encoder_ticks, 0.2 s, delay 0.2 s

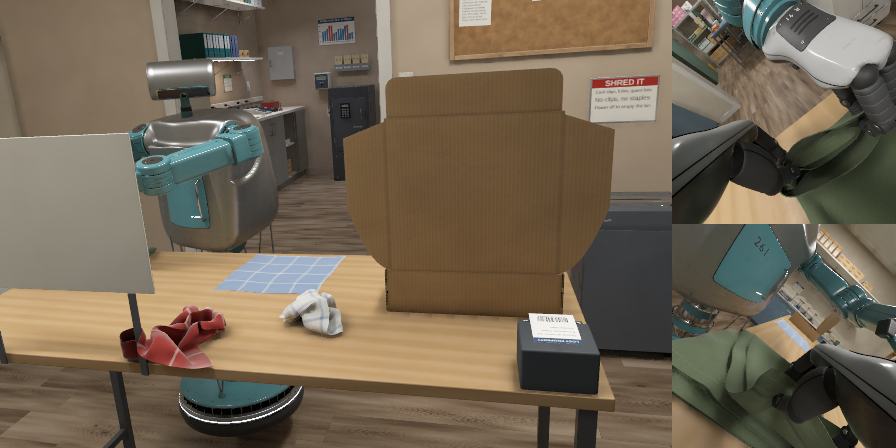R joints 72 43 -70 87 122 -76 -79, 451 -133 59, -12 25 -96, -36 89 27, 1, tips 14 42 122, 21 57 126, 6 59 126. L joints 90 -6 -83 49 81 -68 -9, 566 -82 59, -12 24 -96, -44 86 27, 0, tips 23 -44 122, 20 -59 126, 6 -52 124. Torso joints 255. Base. Camera 1323 1465 536, -78 -57 -27, -57 82 -7
2867,2538,1257,3035,3434,1179,1152,1,14,42,122,21,57,126,6,59,126,3072,1976,1098,2602,2969,1274,1945,0,23,-44,122,20,-59,126,6,-52,124,255,0,0,2048

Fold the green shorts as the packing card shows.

2808,2528,1279,2964,3477,1167,1067,0,20,73,105,19,31,112,5,44,119,3060,1858,1087,2392,2972,1248,1866,0,21,-74,105,20,-32,113,5,-43,119,255,0,0,2048
